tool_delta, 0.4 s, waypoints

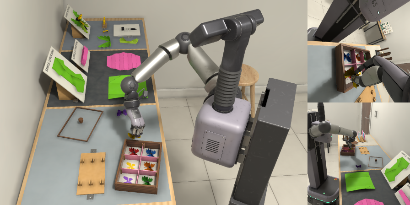R -48 896 919, -19 98 -3, 50 7 -86, 1, tips 13 29 105, 13 49 105, 6 37 60, -8 34 54. Base. Camera 982, 2 62 78, 100 -3 0

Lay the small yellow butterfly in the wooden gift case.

R469543503486514446499t500501499i500499500m500500500r500500501 B500500500
